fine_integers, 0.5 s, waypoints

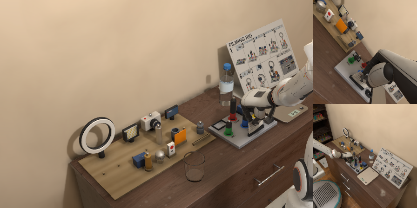R 484 -236 892, 17 -27 -95, 98 12 14, 0, tips 22 58 176, 23 76 179, 9 64 89, -14 61 80, -31 59 72. Base. Camera -320 829 1862, 67 -49 -55, -62 -78 -7
48357,-23553,89154,18920,20968,-1293,0,2219,5757,17627,2312,7562,17882,901,6436,8901,-1413,6084,7966,-3115,5935,7225,0,0,0

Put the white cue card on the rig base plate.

48327,-24066,88283,19332,21290,-607,0,2789,7668,16928,2654,5437,17066,901,6439,8893,-1464,6063,7901,-3060,5927,7223,-1,-4,0
